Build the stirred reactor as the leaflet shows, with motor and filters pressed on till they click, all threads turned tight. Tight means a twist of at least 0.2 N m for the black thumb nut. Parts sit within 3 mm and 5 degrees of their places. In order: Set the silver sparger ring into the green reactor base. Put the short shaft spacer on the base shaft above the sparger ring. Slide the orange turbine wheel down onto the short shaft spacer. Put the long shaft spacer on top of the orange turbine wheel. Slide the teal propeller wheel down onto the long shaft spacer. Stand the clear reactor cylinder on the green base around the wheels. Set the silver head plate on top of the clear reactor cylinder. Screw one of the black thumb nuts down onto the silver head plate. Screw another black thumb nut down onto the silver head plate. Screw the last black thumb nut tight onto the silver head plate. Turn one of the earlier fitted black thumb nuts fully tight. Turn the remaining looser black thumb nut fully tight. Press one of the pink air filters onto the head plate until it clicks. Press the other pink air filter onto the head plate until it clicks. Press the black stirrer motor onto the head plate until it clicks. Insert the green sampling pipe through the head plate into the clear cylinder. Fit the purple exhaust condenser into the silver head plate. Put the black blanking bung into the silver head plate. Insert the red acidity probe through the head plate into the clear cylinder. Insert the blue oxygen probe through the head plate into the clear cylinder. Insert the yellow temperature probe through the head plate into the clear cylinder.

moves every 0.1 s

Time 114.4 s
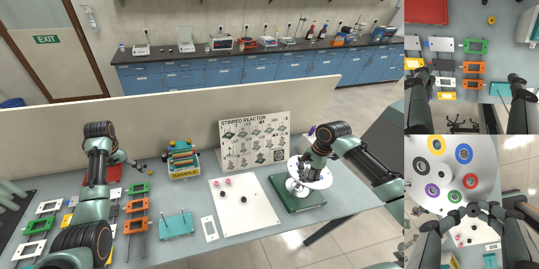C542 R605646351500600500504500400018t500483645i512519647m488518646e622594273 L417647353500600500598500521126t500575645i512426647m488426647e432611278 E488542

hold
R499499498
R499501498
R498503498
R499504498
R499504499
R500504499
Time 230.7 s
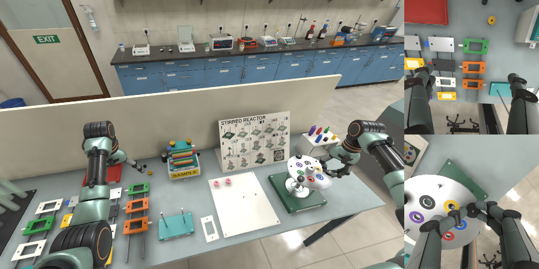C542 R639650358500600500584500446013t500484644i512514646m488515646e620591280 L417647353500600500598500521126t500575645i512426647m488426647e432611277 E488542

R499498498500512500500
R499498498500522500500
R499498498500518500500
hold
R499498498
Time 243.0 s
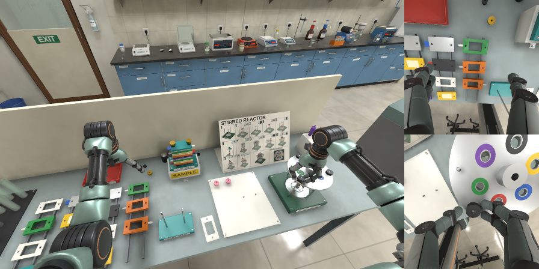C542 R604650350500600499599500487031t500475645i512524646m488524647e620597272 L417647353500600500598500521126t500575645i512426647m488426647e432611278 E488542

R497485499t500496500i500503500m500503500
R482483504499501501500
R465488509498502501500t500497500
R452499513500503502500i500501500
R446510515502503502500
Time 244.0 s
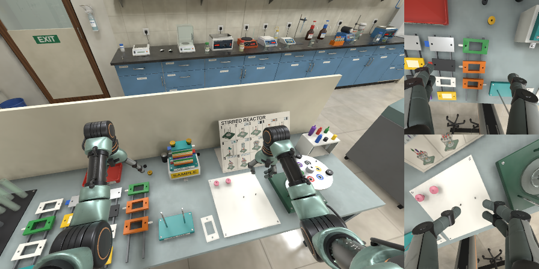C542 R564661363500600501598500480038t500472646i512527646m488527647e580621285 L417647353500600501598500521126t500575645i512426647m488426647e432611278 E488542

R451531516
R452531515500501498500
R454531514
R456531514501501499500
R461529512
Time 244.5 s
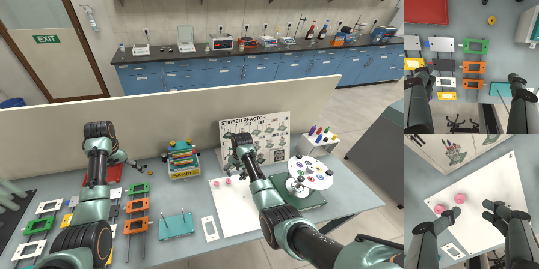C542 R540678371503600499598497479038t500472646i512527646m488527647e555620292 L417647353500600501598500521126t500575645i512426647m488426647e433611277 E488542

R474522508
R486515504
R495508501
hold
R501498499500501500500
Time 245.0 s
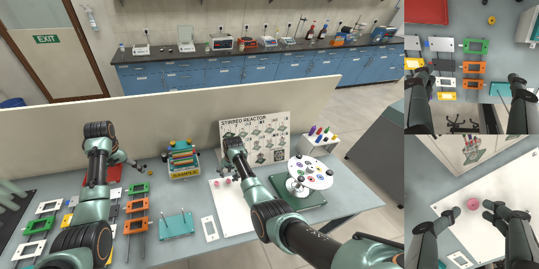C542 R534683373503600500598497479038t500472646i512527646m488527647e549618295 L417647353500600501598500521126t500575645i512426647m488426647e433611277 E488542

hold
hold
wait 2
R501499499
R502500499
hold
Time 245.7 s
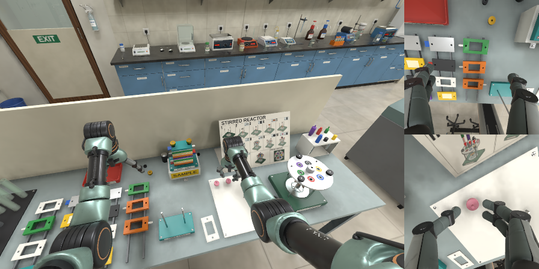C542 R535683373503600500597497478038t500472646i512527646m488527647e549618295 L417647353500600501598500521126t500575645i512426647m488426647e433611277 E488542

hold
hold
R499502497
R499506496
R499512496
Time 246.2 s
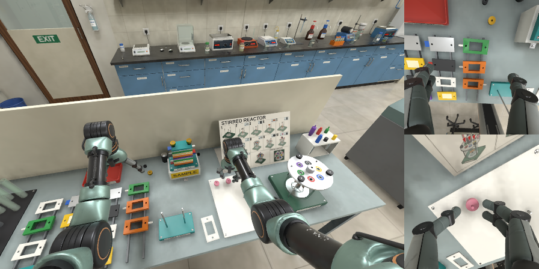C542 R535686372503600499597497478038t500472646i512527646m488527647e549618295 L417647353500600501598500521126t500575645i512426647m488426647e433611277 E488542

R500516498
R500515499
R500509499
R500504499
hold
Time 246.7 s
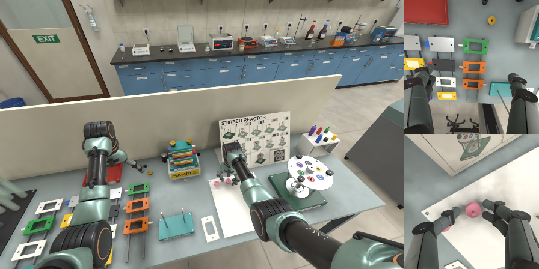C542 R535692372503600499597497478038t500472646i512527646m488527647e548617295 L417647353500600500598500521126t500575645i512426647m488426647e433611277 E488542

hold
Rt500504500i500496500m500496500
Rt500512500i500489500m500488500
Rt500512500i500489500m500488500
Rt500503499i500498499m500497499
Rt500513494i500490496m500490496
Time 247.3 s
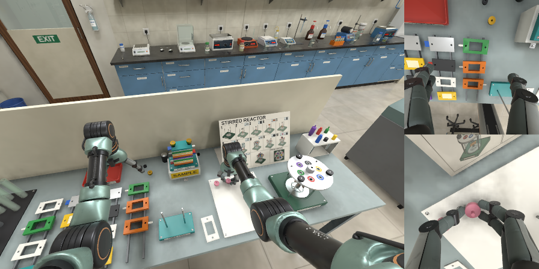C542 R535691372503600500597497478022t500480646i512520646m488519647e548617296 L417647353500600500598500521126t500575645i512426647m488426647e433611277 E488542

Rt500526486i500480491m500480491
Rt500533481i500474489m500474488
Rt500531482
Ri500474489m500474488
Rt500530483
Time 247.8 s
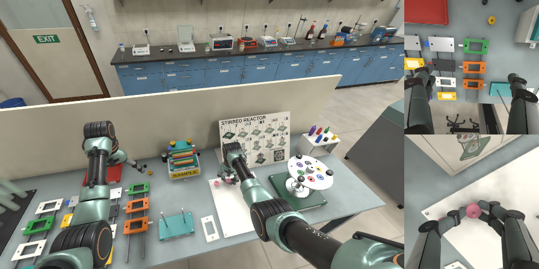C542 R535691372503600500597497478017t500484643i512518645m488518646e548617296 L417647353500600500598500521126t500575645i512426647m488426647e433611277 E488542

hold
hold
R500492499
R502485499
R511477498
R522470497500501500500
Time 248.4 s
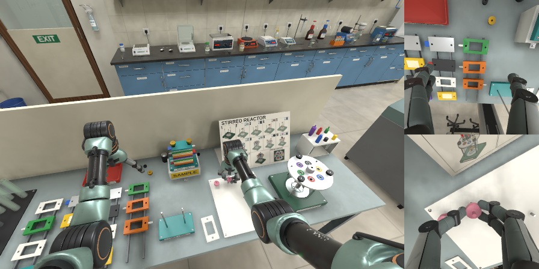C542 R536686372503600500597497478017t500484643i512518646m488517646e550618294 L418647353500600500598500521126t500575645i512426647m488426647e433611277 E488542

R535466496500503500500
R543466496500503500500
R548465496500503500500
R547467496500503500500
R547467495499504500500
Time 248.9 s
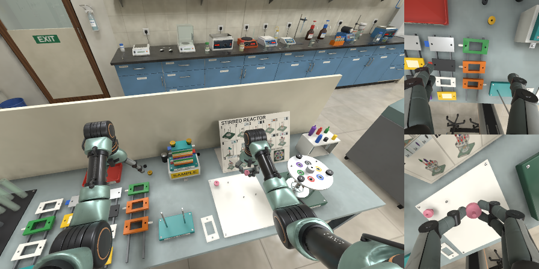C542 R557669371503600500596497473017t500484643i512518646m488517646e566620292 L417647353500600500598500521126t500575645i512426647m488426647e432611277 E488542

R549467495499504500500
R549468496500504500500
R550468496500504500500
R549469495500504500500
R548470495500503500500
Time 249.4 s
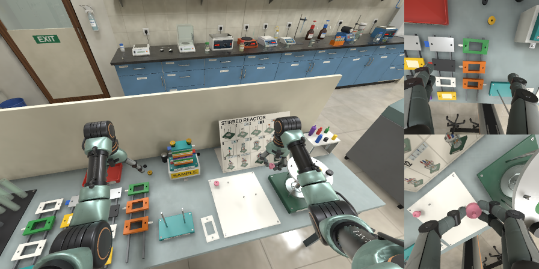C542 R583653369503600500594497466017t500484643i512518646m488517646e588613292 L417647353500600500598500521126t500575645i512426647m488426647e432611277 E488542

R546473495500503500500
R543477496500503500500
R531488497499503500500
R519497497
R507500498
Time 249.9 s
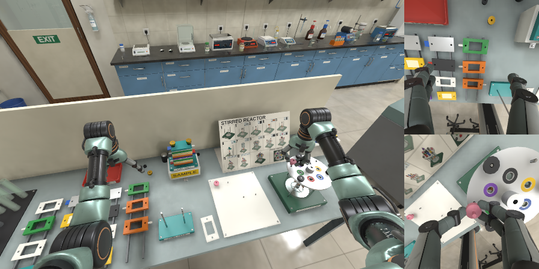C542 R601645368503600499592497462017t500484643i512518646m488517646e602604291 L417647353500600500598500521126t500575645i512426647m488426647e432611277 E488542

R502500498501500499500
R499499499t500529484i500473488
hold
hold
R499501498500500499500
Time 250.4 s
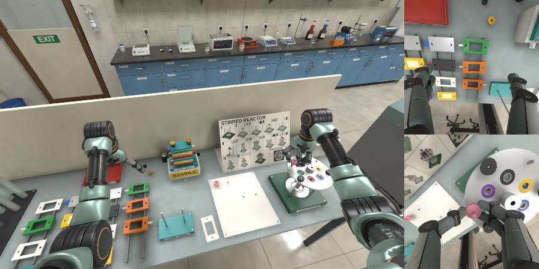C542 R602645368504600499592496462017t500484644i512518646m488517646e602604290 L417647353500600501598500521126t500575645i512426647m488426647e432611277 E488542

R499503498500500498500
R498504498500500498500
R498504498
R499504498
R500504498
